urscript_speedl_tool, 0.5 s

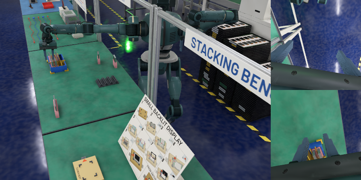R -591 777 1581, -7 100 -2, -95 -7 -30, 36. L 344 647 1443, 0 100 0, 100 0 4, 110. Base. Camera 960, 0 55 83, 100 0 0

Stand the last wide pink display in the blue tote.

speedl(in_tool([0.000, 0.000, 0.000, 0.00, 0.00, 0.00]), a=5) # right
rq_move(171) # right
speedl(in_tool([0.000, 0.000, 0.000, 0.00, 0.00, 0.00]), a=5) # left
rq_move(0) # left
set_base([0.248, 0.095, 0.025])
